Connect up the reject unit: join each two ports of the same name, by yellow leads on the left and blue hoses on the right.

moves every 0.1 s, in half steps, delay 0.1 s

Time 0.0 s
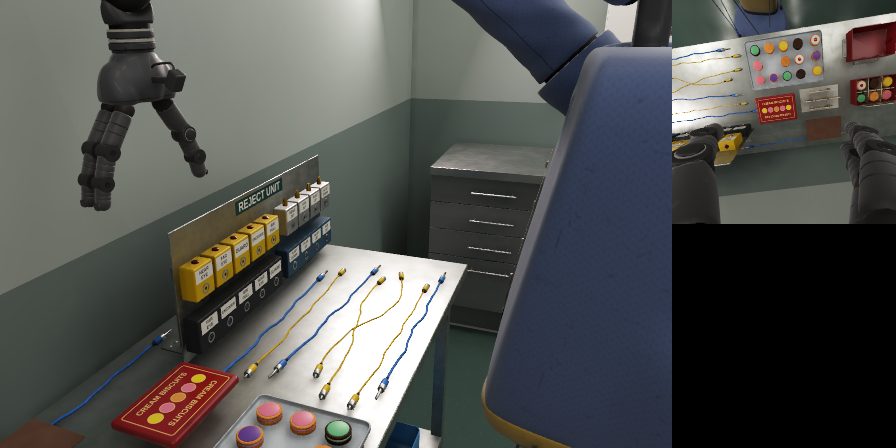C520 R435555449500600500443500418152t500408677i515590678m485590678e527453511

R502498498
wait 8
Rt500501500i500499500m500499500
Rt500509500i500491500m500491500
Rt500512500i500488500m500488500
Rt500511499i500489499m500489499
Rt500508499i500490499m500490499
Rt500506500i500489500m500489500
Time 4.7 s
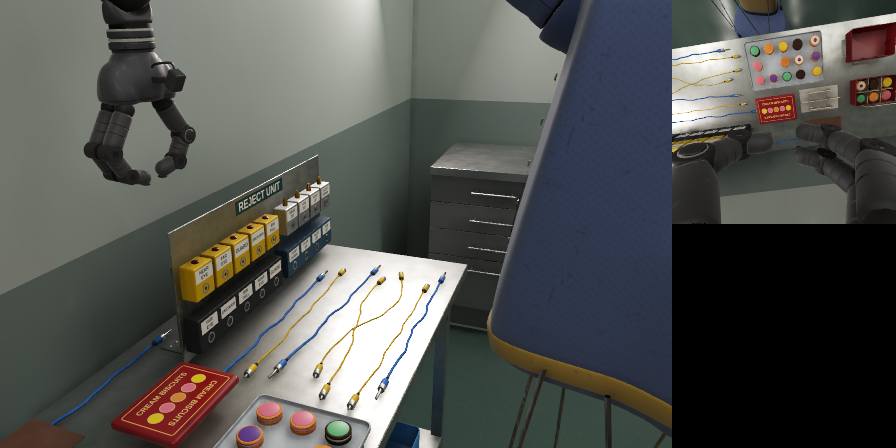C520 R435555449500600500443500418024t500476659i515523660m485523660e518440517

hold
B500499501
B500493505
B499481512
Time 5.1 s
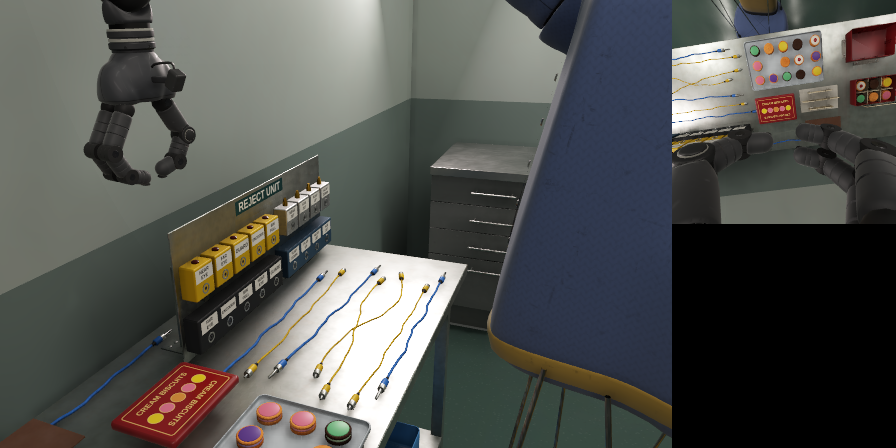C520 R435555448500600500443500418024t500476659i515523660m485523660e518440517

B499469519
B499459526
B499451531
B499447533
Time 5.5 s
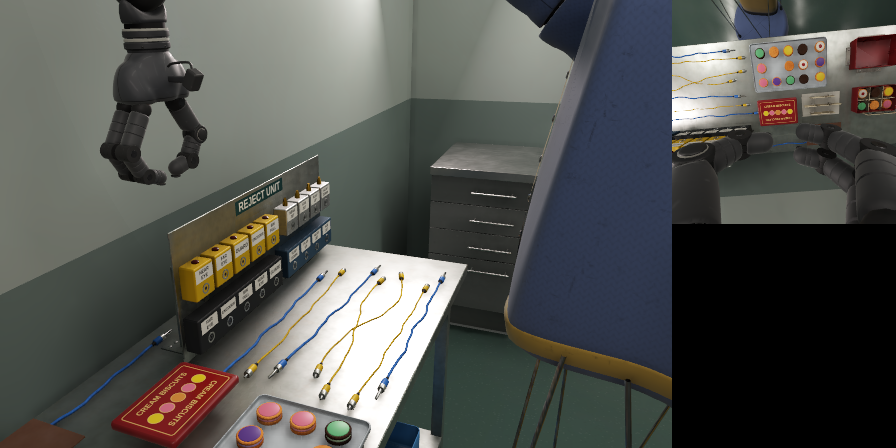C520 R442555449500600500449500414024t500476659i515523660m485523660e520440523

B499447533
B499449532
B499455529
B499463523
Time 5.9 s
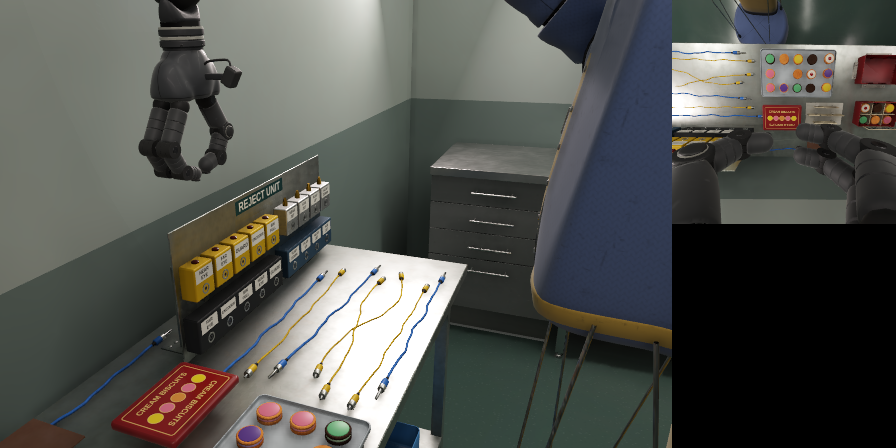C520 R452554452500600500457500410024t500476659i515523660m485523660e522440532

R501498494 B499475516
B499487508
hold
hold
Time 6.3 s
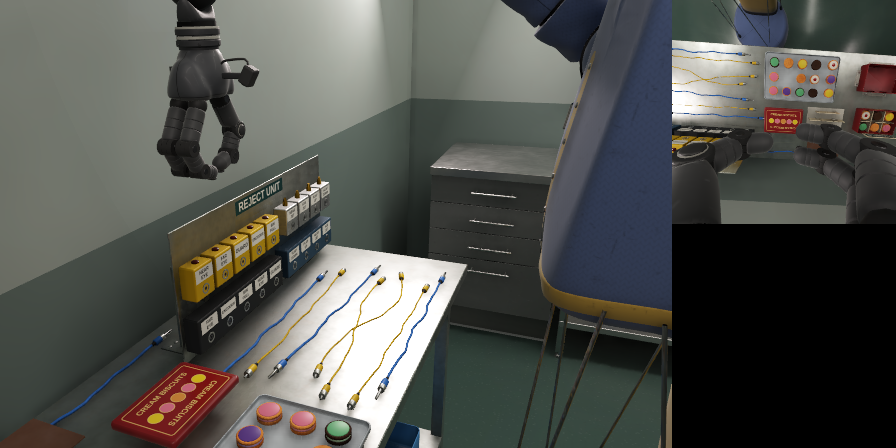C520 R456554453500600500461500408024t500476659i515523660m485523660e523440536

hold
hold
hold
hold
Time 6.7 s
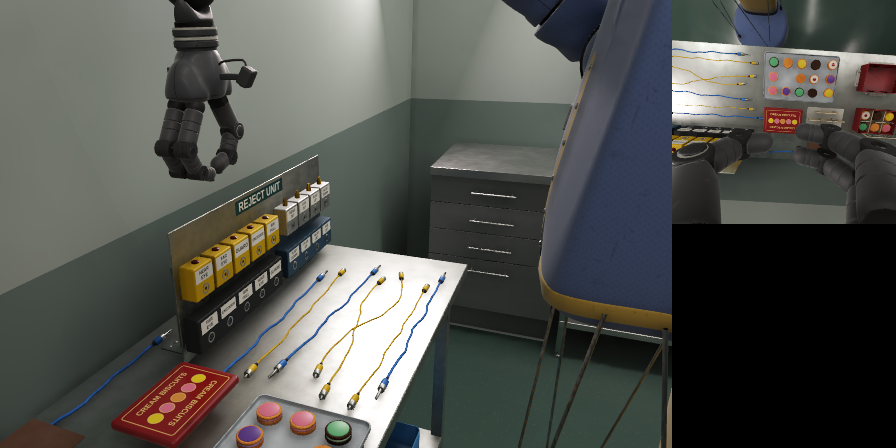C520 R456555453500600500461500408024t500476659i515523660m485523660e524440537

hold
hold
R509520507500490500500
R519546521500478500500
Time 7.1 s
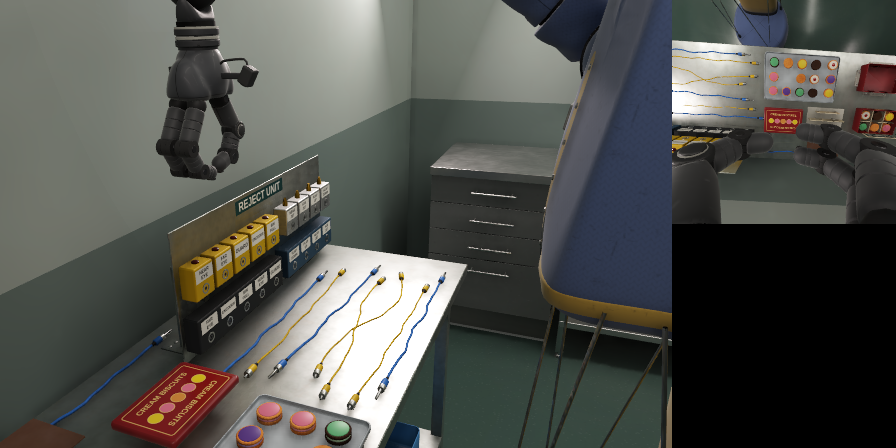C520 R456555453500600500462500408024t500476659i515523660m485523660e524440537

R530572538500466500500
R535586547500458500500e494526543
R538592549500456502500e494526543
R540594549500454502500e492532544
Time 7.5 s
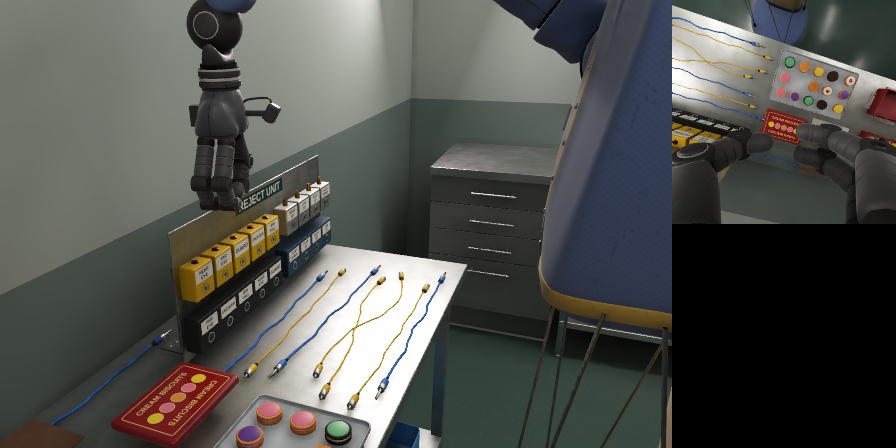C520 R462571462500600500487500401024t500476659i515523660m485523660e522444544

R540596549500454500500e490536544
R539596547500454500500e490538540
R537594547500454500500e489538536
R537594547500454500500e489540534
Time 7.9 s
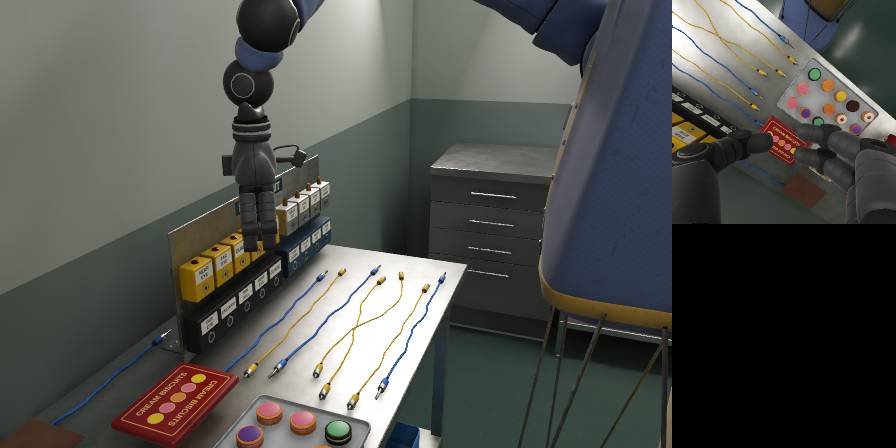C520 R470593473499600500522500402024t500476659i515523660m485523660e521451553

R537594547500454502500e489542534
R540594549500454502500e489544532
R540594549500454500500e488546530
R537596547500454500500e486550530
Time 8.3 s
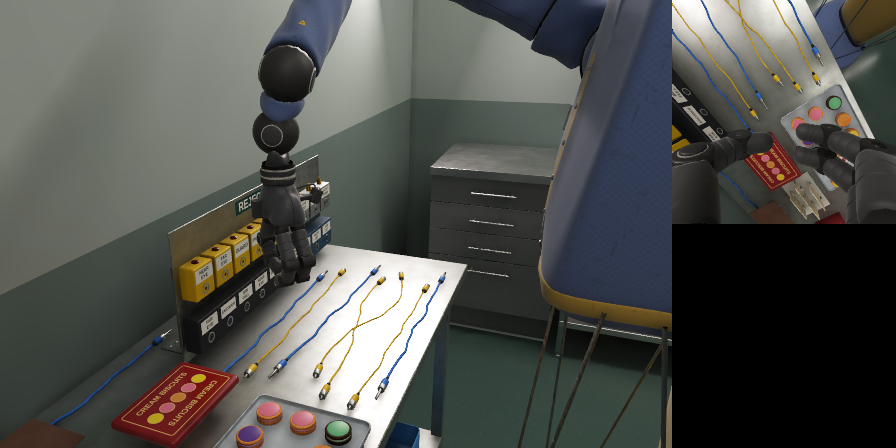C520 R478614484499600499554500416024t500476659i515523660m485523660e519459560

R537594547498456500500e488552528
R538594549498454502500e489558534
R537594547500454502500e491592562
R537594545500456502500e497630589
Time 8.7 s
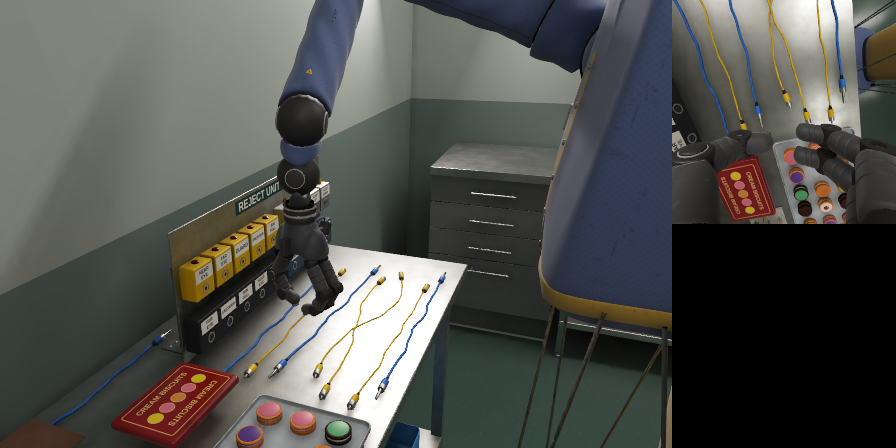C520 R486635495499600498580500439024t500476659i515523660m485523660e516470566

R532594540500456500500e506648598
R525590531500458500500e513650587
R515578518500466502500e510628557
R507556505500476502500e509594535
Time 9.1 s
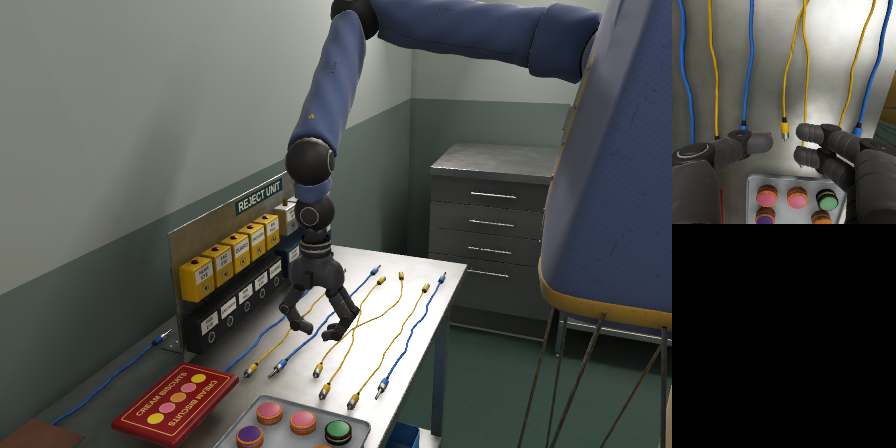C520 R492655503500600497594499467024t500476659i515523660m485523660e517500585

R504532497500486502500e504554514
R503516495500492500500e503524508
hold
R502500498
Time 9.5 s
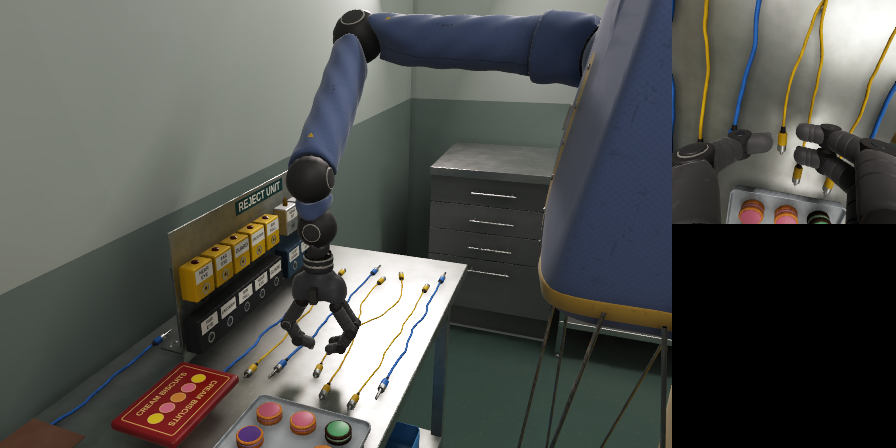C520 R492662503500600497597500477024t500476659i515523660m485523660e518512589

hold
hold
R499516496
R499534494502502502500
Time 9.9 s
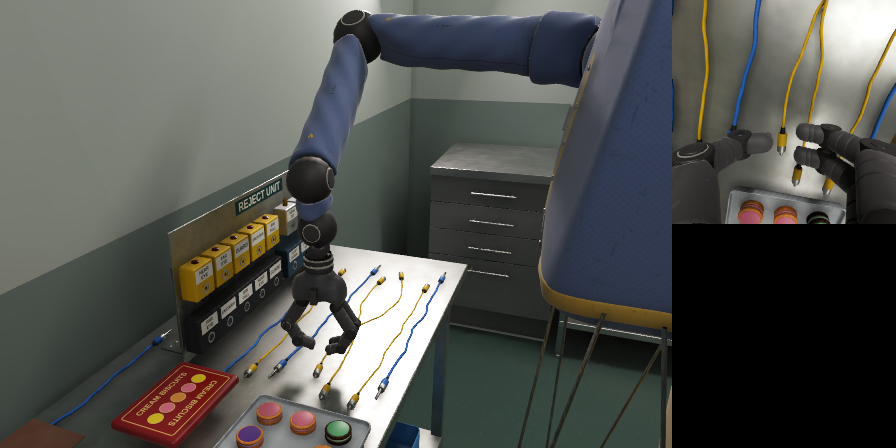C520 R492662504500600497597500477024t500476659i515523660m485523660e518513589

R501542492
R499536494
R502530498
R502524498
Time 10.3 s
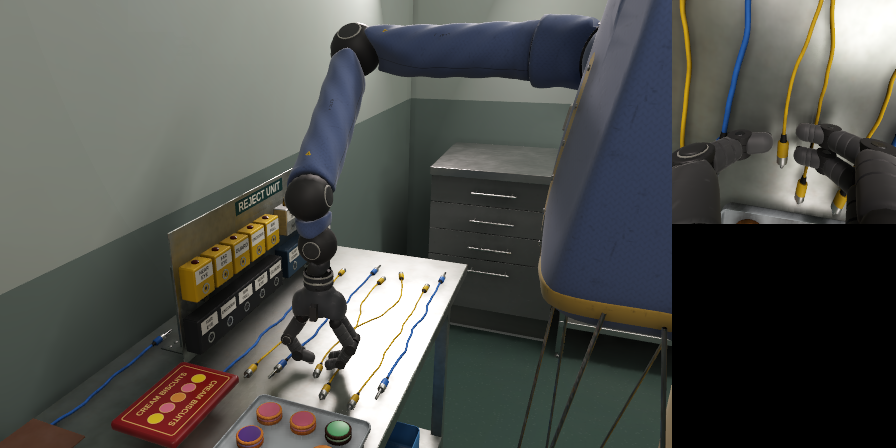C520 R492671503499600498597500476024t500476659i515523660m485523660e516519587

R502512498e508532511
Ri500500501e508524511
Rm500500501
hold
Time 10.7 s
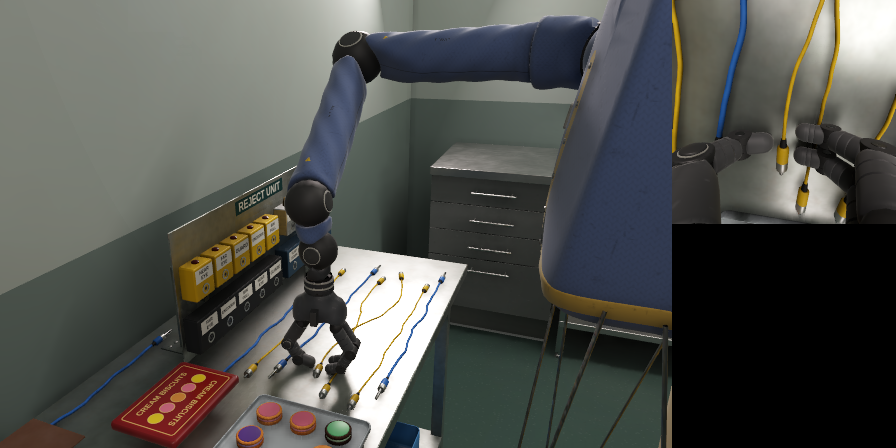C520 R492673503499600498597501476023t500476658i515522659m485523659e517524588

Rt500503501i500497502m500497501
Rt500504501m500496501
Ri500496501m500495501
Rt500503500i500496500m500495500
Rt500503500i500496501m500495500
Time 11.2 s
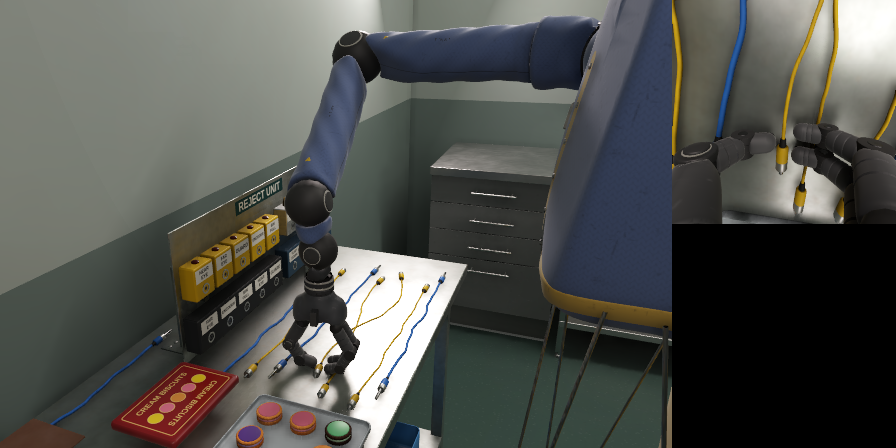C520 R492673503499600498597500476017t500480658i515519659m485519660e517524588

Ri500496501m500495500
Rt500503501i500496501m500496501
Rt500503501i500496501m500496501
Rt500499501i500496501m500500501
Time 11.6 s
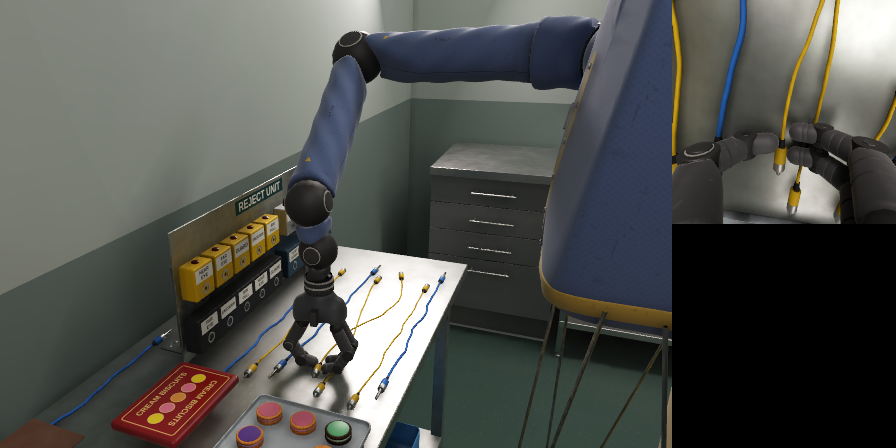C520 R492673503499600498597500476009t500483658i515514659m485514660e517524588

Ri500496501m500501500
Ri500496501
R500504498500500500500i500496501
Ri500496501
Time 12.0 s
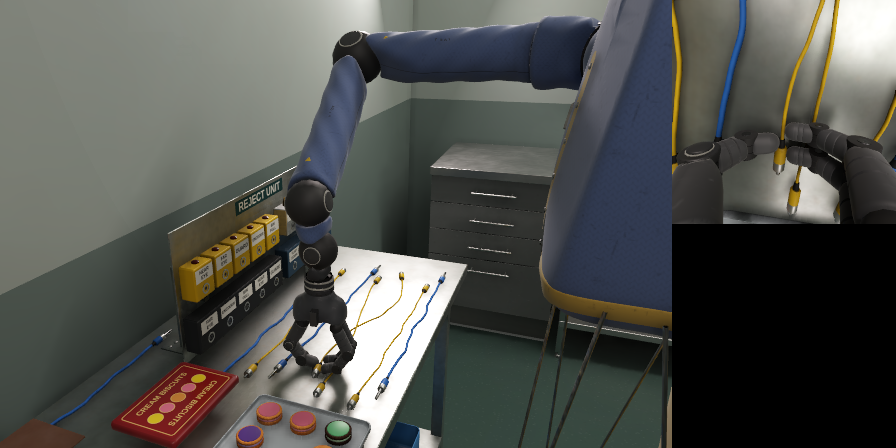C520 R492673503499600498597500476006t500483658i515510659m485514660e517524588

Ri500496501
Ri500496501
Ri500496501
Rt500502500i500501500m500499500
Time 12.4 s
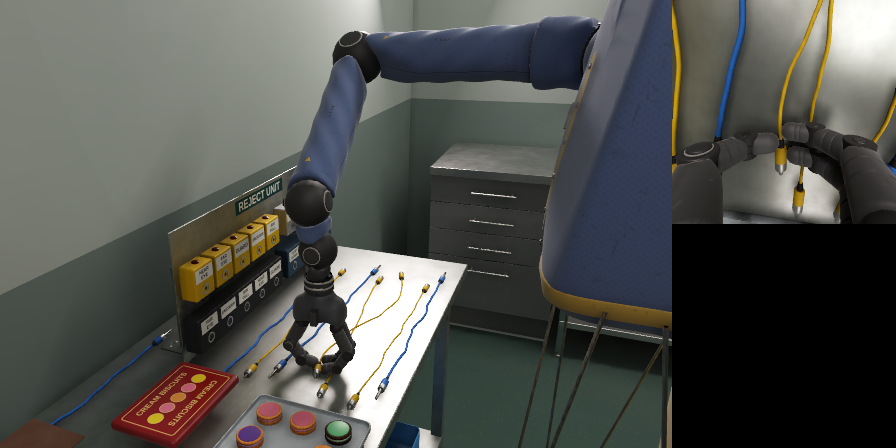C520 R492673503499600498597500476005t500483658i515506659m485514660e517524588

Rt500504499i500499499m500497499
R500502498t500506498i500498498m500496498
R502492498i500497499
R502478498
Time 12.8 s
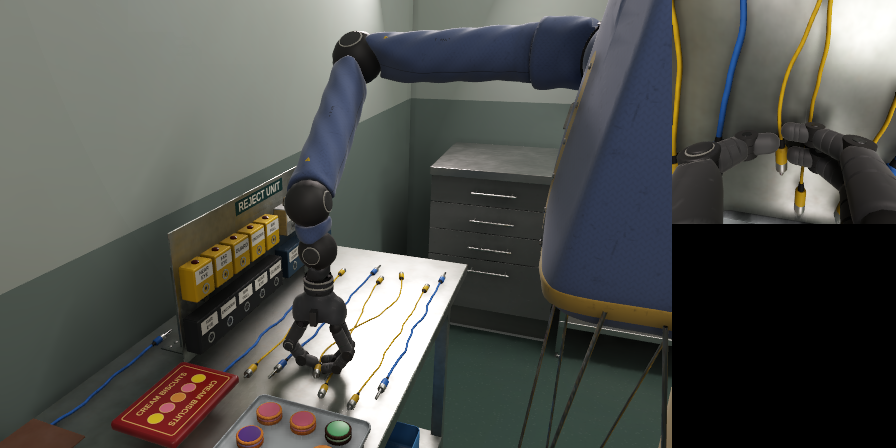C520 R492673503499600498597500476003t500484658i515506659m485514660e517524588

R502456498m500496499
R502438498
R502440498m500495498
R500450498i500496498m500495498e505466503
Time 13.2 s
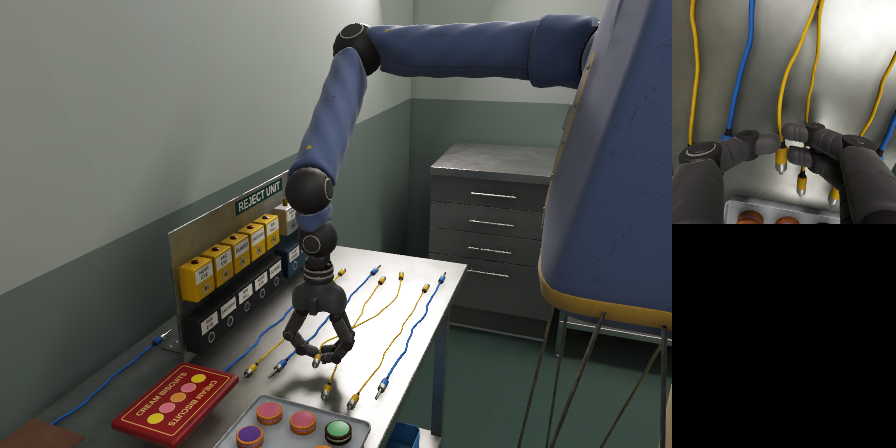C520 R492665503499600497597500476003t500485658i515506660m485514660e518518590

R500472498t500505498e502478502
Rt500503499i500497499m500497499
Rt500502499i500498499
Ri500498499
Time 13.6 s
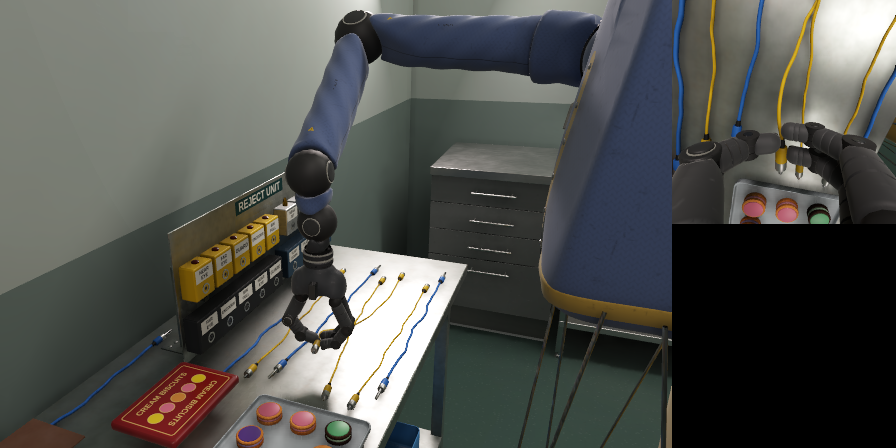C520 R492659503499600497597500476002t500485658i515506660m485514660e519513590

hold
hold
hold
R497494505500512500500t500503499
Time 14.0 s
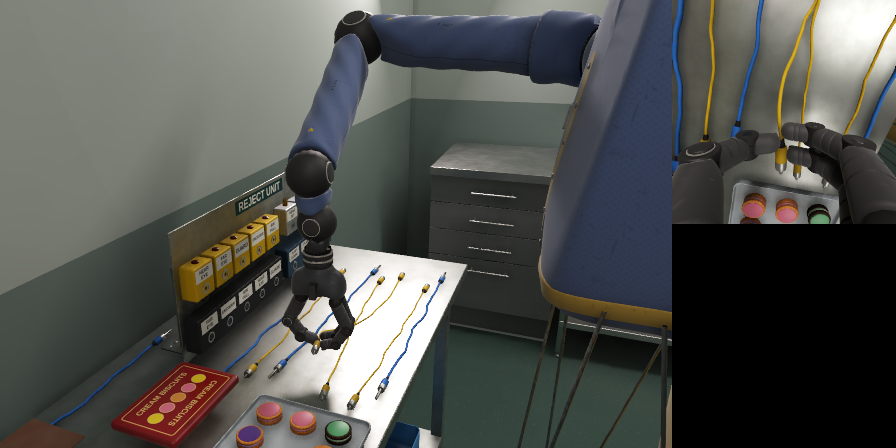C520 R492659503499600497597500476003t500484658i515506660m485514660e519513590

R492492513500526500500t500504499i500497499
R485490524500542500500
R482488531500554500500t500504498m500496498
R479486535500558500500t500504498e523506531
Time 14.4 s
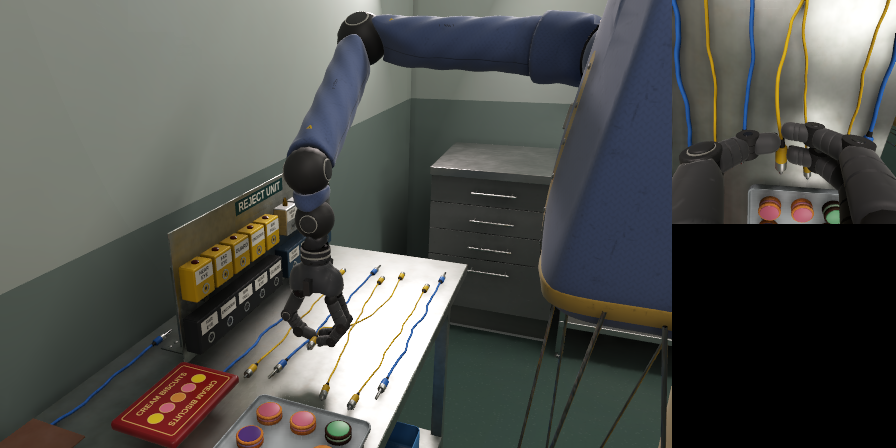C520 R490658506499600497591500459003t500484659i515506660m485514660e521514594

R479484535502560500500t500505498i500496498m500495498e520504527
R479484535502562500500t500506497i500495497e520502527
R479484535500562500500m500494497e523504529
R479484535500562502500t500507496i500494497m500493497
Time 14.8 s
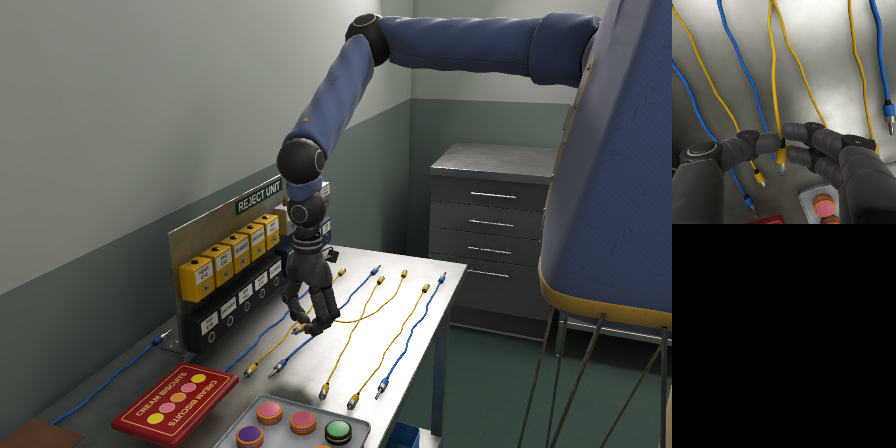C520 R485655514498600498564500424002t500485659i515506660m485513660e525514600

R479484537502562502500
R479486535502560500500
R477486536500560500500t500508496i500494497m500493497e520506523
R475488536500562500500e517504520
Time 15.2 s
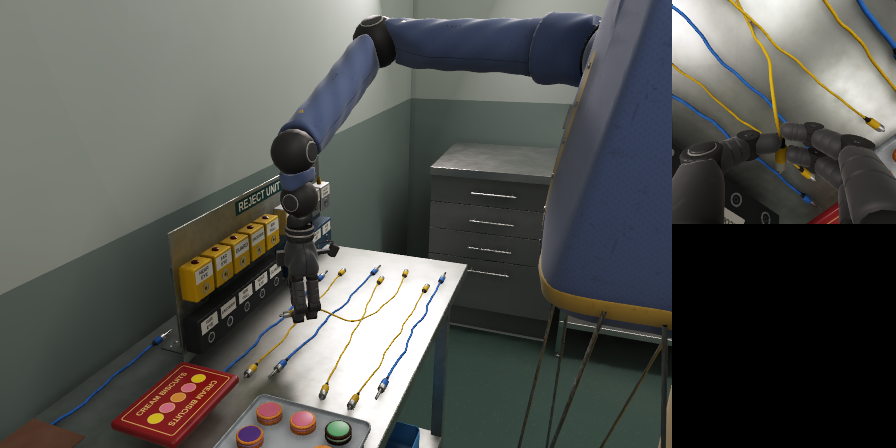C520 R481652523497600499523500403001t500485658i515505660m485513660e530516605

R471492539502562500500
R466502541502560500500
R456510543502556502500m500492496
R451524538502540502500
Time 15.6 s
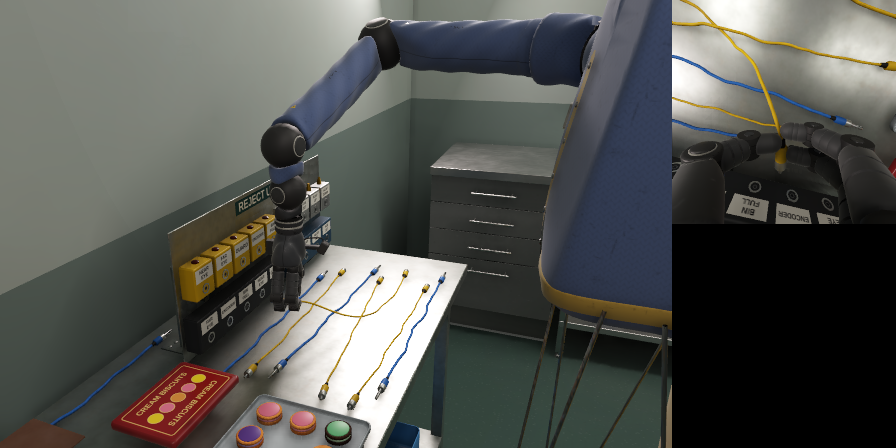C520 R474651532497600501478500403001t500486658i515505660m485513661e533518609

R450534530500524500500e491530491
R460532518500510500500e490524487
R471524510t500506497m500493497e493518491
R482512505t500507496
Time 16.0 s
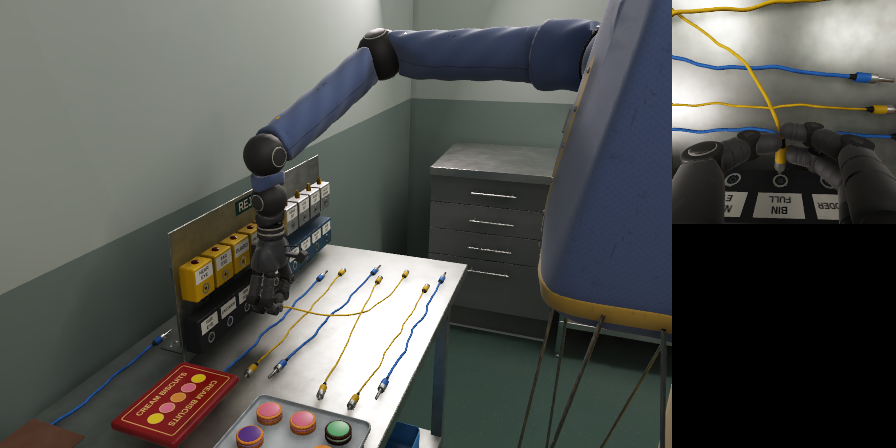C520 R464658539498600501458500409001t500486659i515505660m485513661e532524607

R494512501
R494496501t500506497i500495497m500494497
R500500498t500504498i500497498m500496498
R500500498
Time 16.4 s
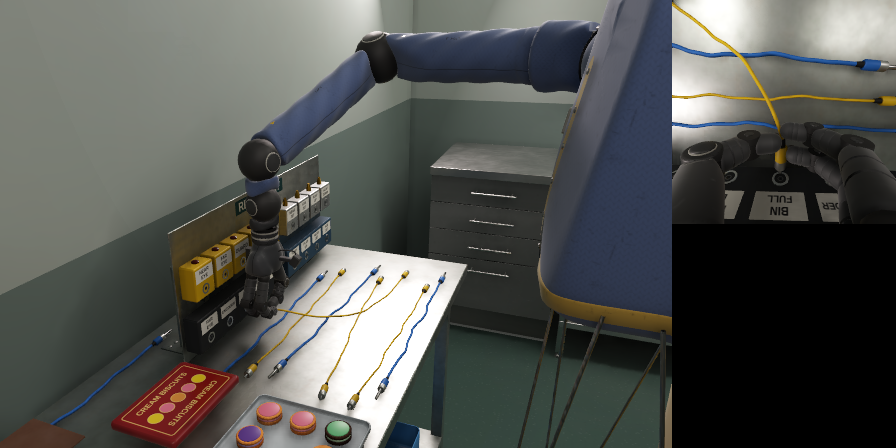C520 R461660540498600501458500409001t500486659i515505660m485513661e531525606

hold
hold
hold
R494500501501498506500
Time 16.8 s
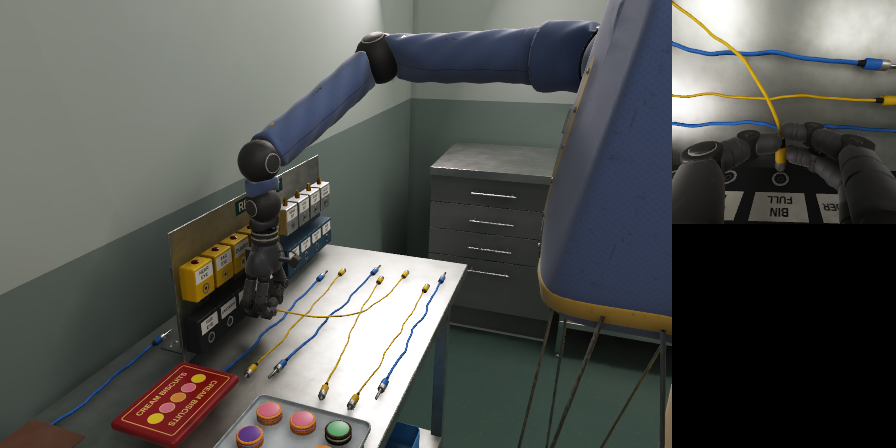C520 R461661540498600502458500409001t500485659i515505660m485513661e531525606

R486504504503494510500
R485504506
R484500504e495498493
R484498504
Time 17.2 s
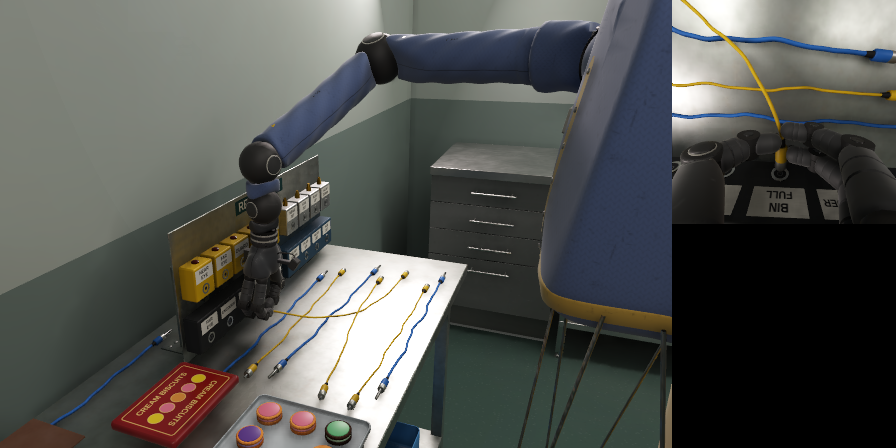C520 R458662542493600503460500408001t500485659i515505660m485513661e531525607

R484496504i500496498m500495498
R484500504t500505497m500494497
R481496507t500506497i500495497
R482496505m500493497
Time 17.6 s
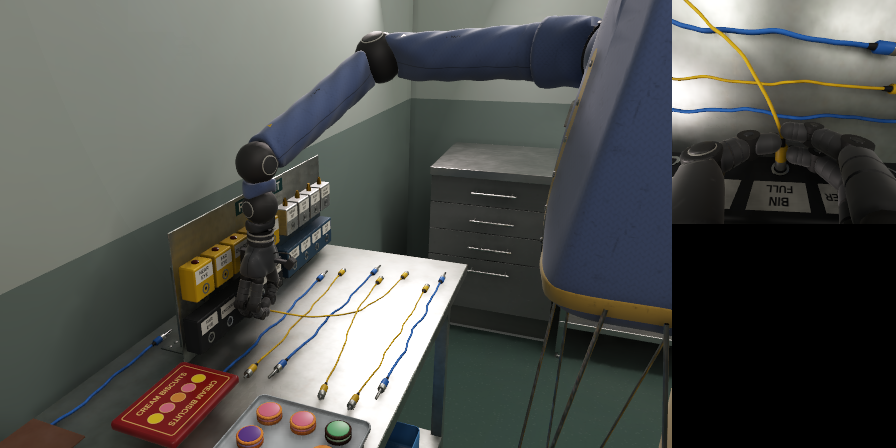C520 R456662543493600503460500408001t500485659i515505660m485513661e530525605

Rt500507497i500494497
R496496499t500508496i500494496m500492496
R503496495
hold
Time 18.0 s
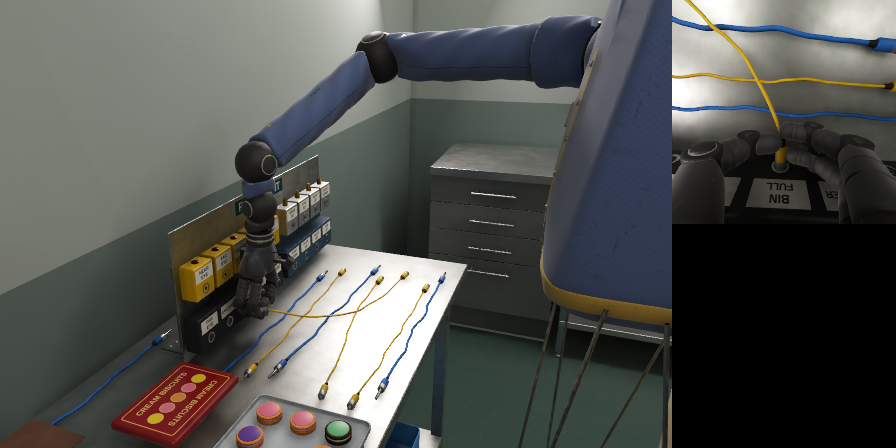C520 R456662543493600503460500408001t500485659i515505660m485513661e530525605

R504496497
Rt500507497i500495497m500493497
Rt500508496i500494497
Rt500506497i500496497m500494497
Rt500504498i500497498m500496498
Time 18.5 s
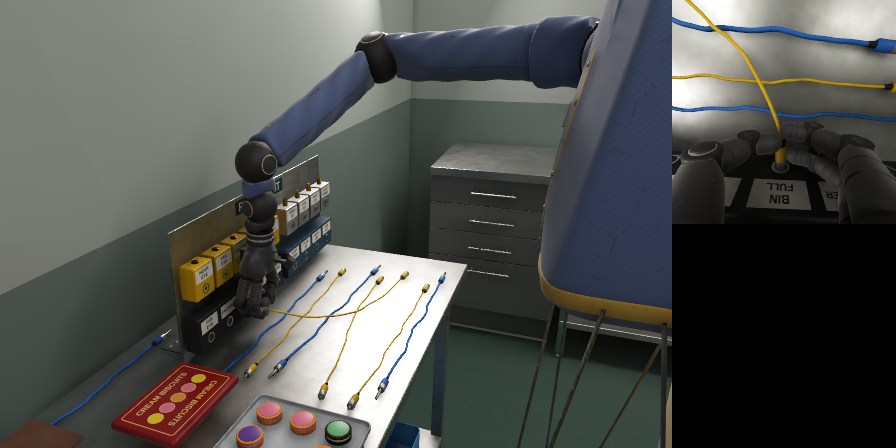C520 R456661543493600503460500408001t500486659i515505660m485513661e530525606

R498500498
R492506501m500495498
R486506504
R479504507t500505498i500496498m500495498
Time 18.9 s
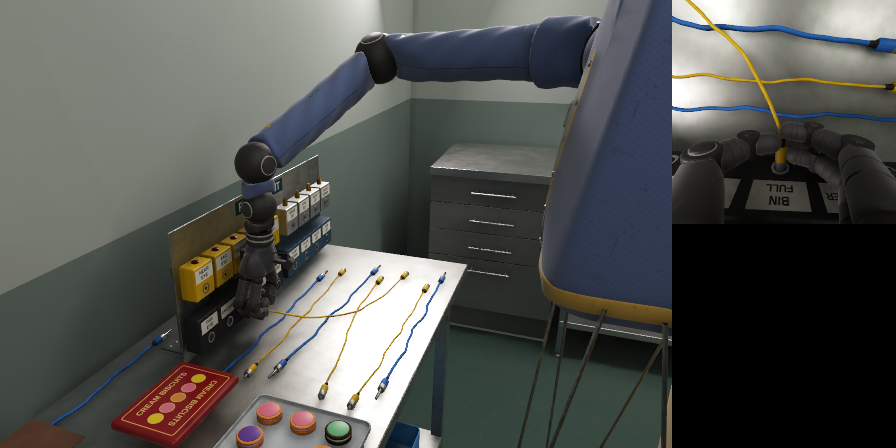C520 R456662543493600503460500408001t500485658i515505660m485513660e530525606

R477502507t500506497i500495497m500494497
R477502507t500507497
R484502504i500494497m500493497
R496500501t500508497i500494497m500492497
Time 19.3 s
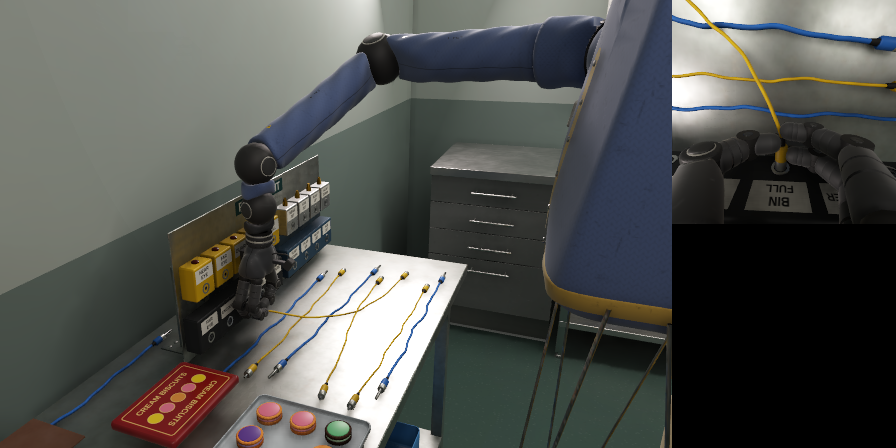C520 R455662543493600503460500408001t500485658i515505660m485513660e530526605

R500502498
R500502498
hold
hold
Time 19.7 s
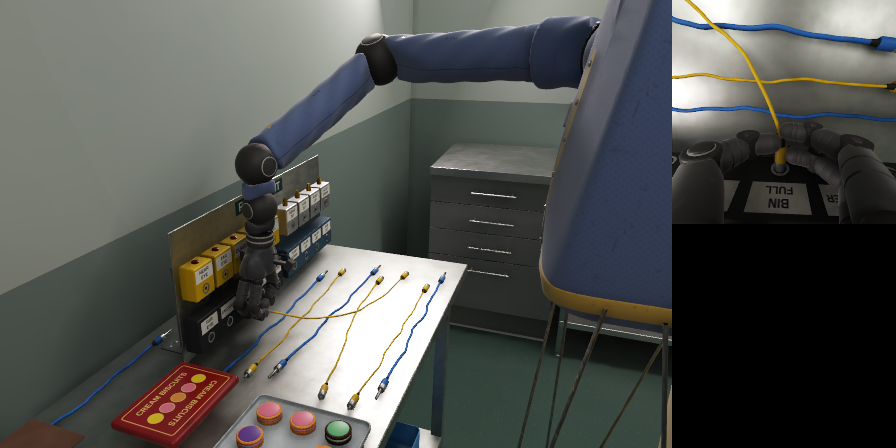C520 R456663543493600503460500408001t500485658i515504660m485513660e530526606

R494500501
R488502502
R482502505e490500489
R479502507
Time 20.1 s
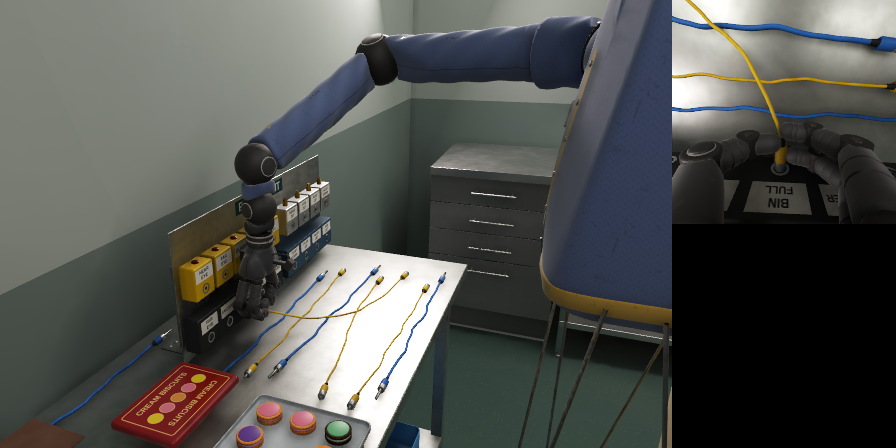C520 R456663543493600503460500408001t500485658i515504660m485513660e530526605

R479502507
R481502507
R490502501
R500500498
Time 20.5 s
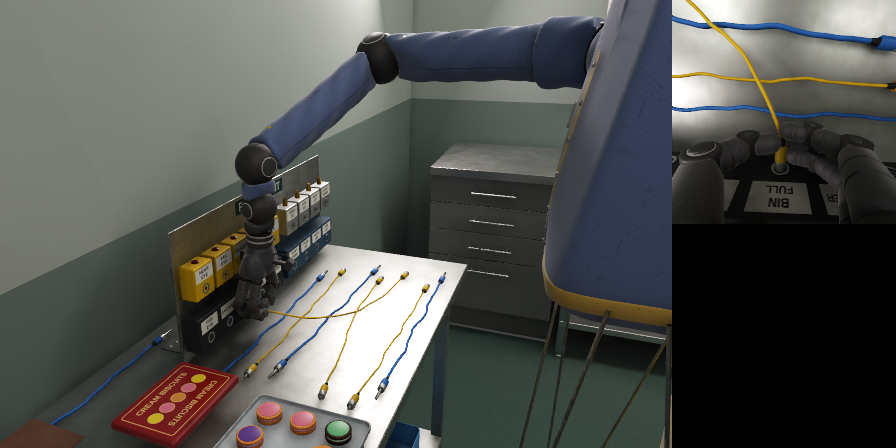C520 R456663543493600503460500408001t500485658i515504660m485513660e530526605

R502502498500498498500
hold
R500500498
hold
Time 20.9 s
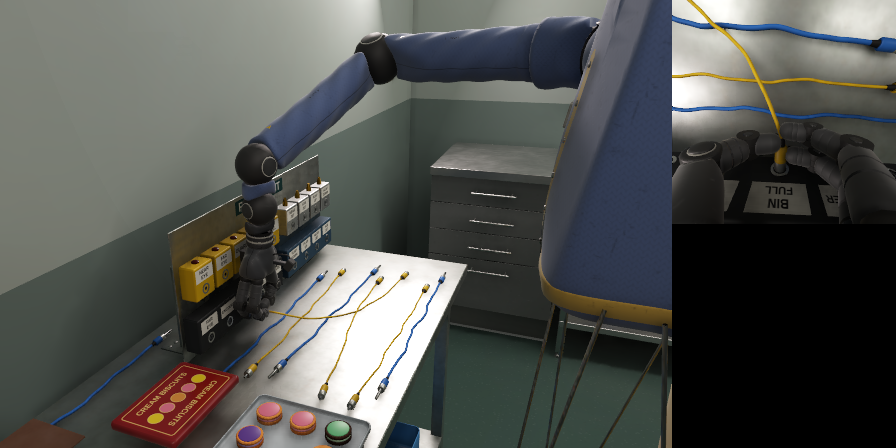C520 R456663543493600503461500408001t500485658i515504660m485513660e530525605

hold
Rm500493497
Rt500504498i500500498m500497498
Rt500497500i500510500m500504500
R500498498t500492500i500517500m500509500
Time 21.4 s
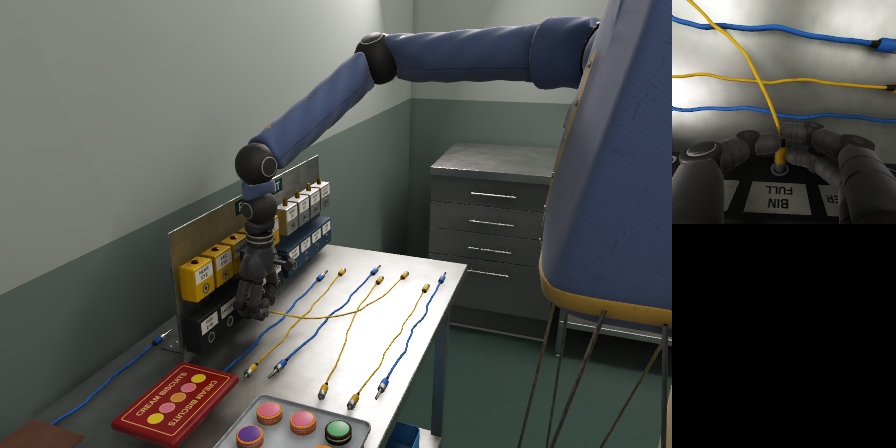C520 R456662543493600503461500408002t500485658i515506660m485513660e530525605

R505482495t500491501i500516500m500510500
R513460492t500492501
R534444485t500497500i500504500m500503500
R555440474
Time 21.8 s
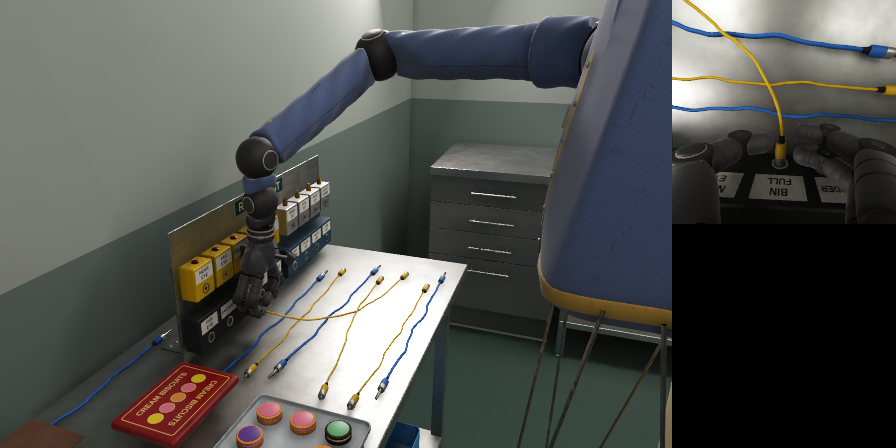C520 R457657542493600503461500408024t500475659i515522660m485523660e531523606

R567446462500492498500t500501500
R571454447500480498500e505466503
R565472432499460496500e490474487
R555490421499444496500e481486479
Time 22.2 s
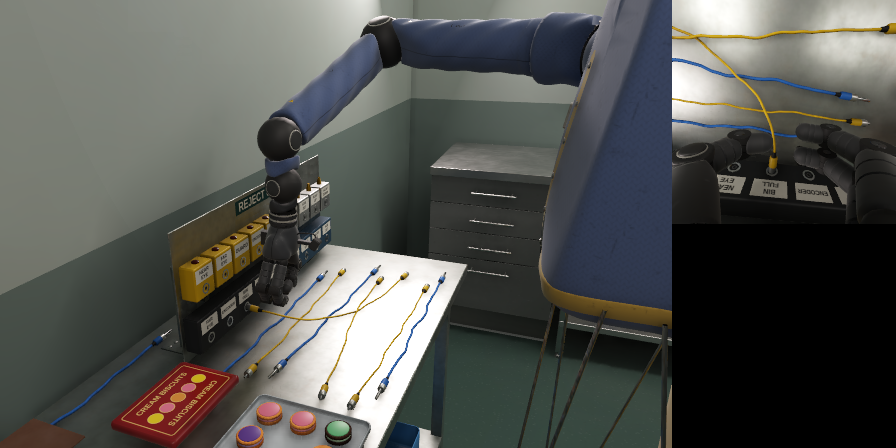C520 R472647533493600502471500404024t500476658i515523660m485523660e534516610

R546504416499436496500e471494468
R541508419500436498500
R540510417500436498500
R541508419500436498500
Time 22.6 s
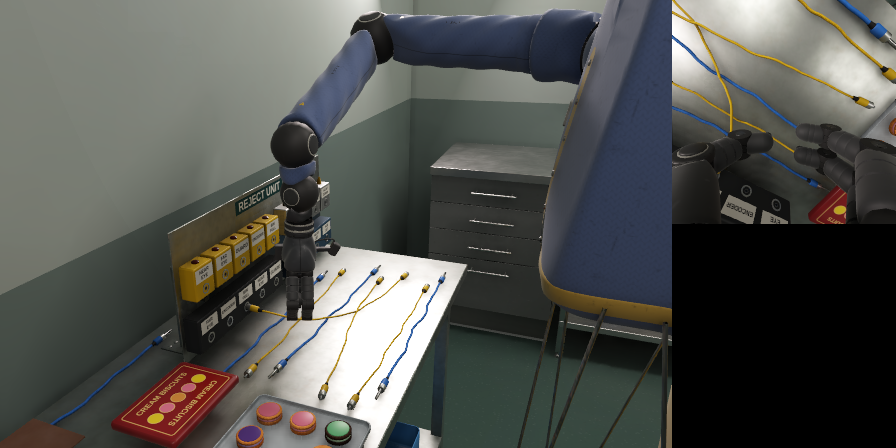C520 R481648515495600499517500402024t500476658i515523660m485523660e528513603

R541506419500436498500e465498453
R540508417500434498500
R537512422500436498500
R534516426500436498500
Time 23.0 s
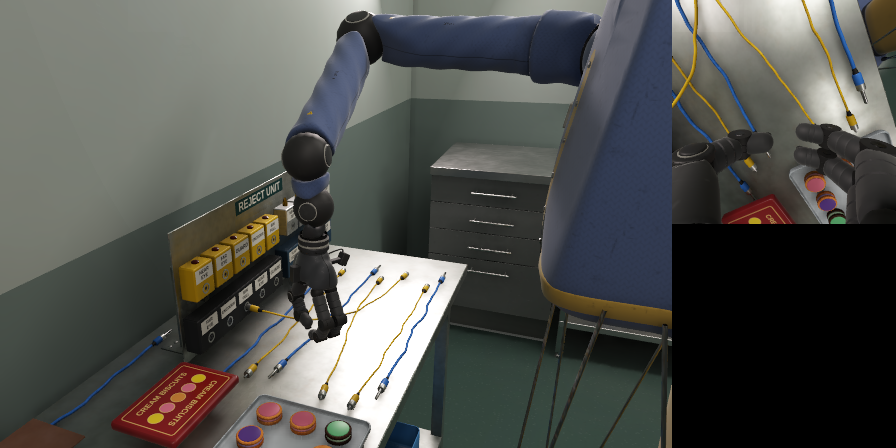C520 R490651498497600498562500421024t500476658i515523660m485523660e520513592

R529528439502436500500e468512448
R523538452502438500500e471514452
R514540472500452498500e484520472
R506532487500466500500
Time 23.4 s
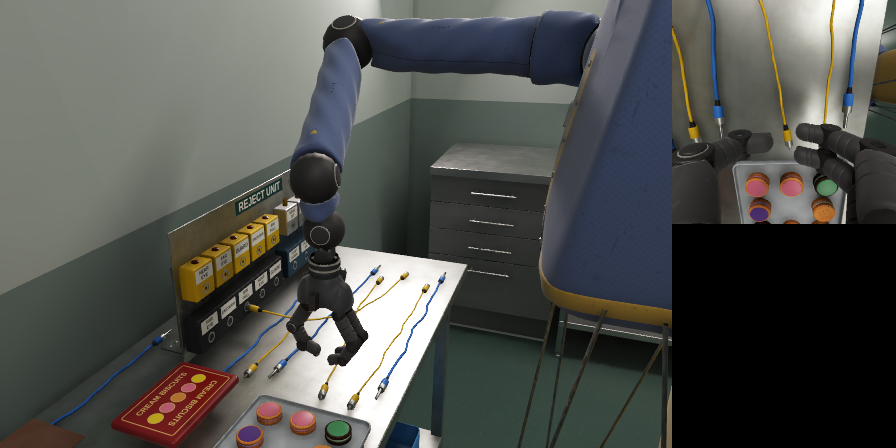C520 R495657487499600498590500457024t500476658i515523660m485523660e512516580

R506526497500480500500
R502506498500490500500
hold
hold
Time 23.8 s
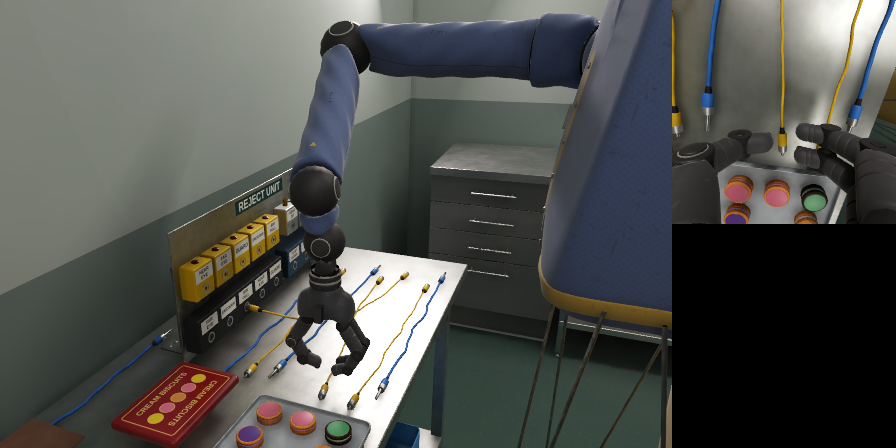C520 R496662486499600498595500470024t500476658i515523660m485523660e511518577

R499498496
hold
hold
hold
R500516498500494500500
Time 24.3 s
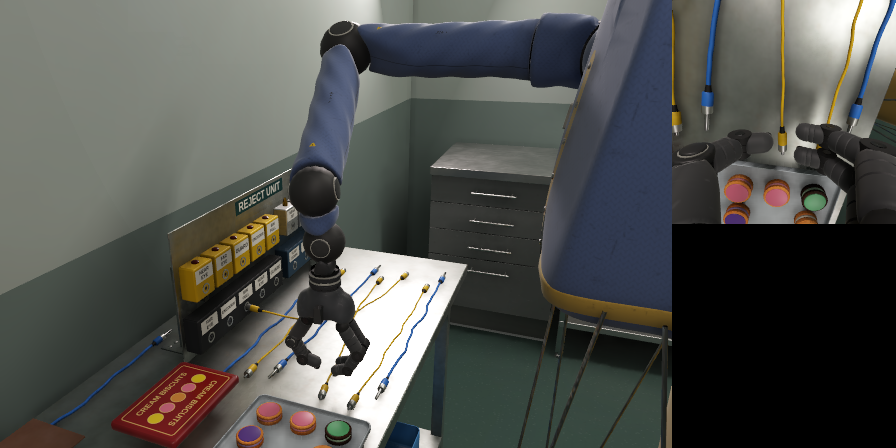C520 R496662486499600498595500470024t500476658i515523660m485523660e511518577

R497534496500488500500
R497540494500488500500
R499536496
R500530498500498502500e500522498
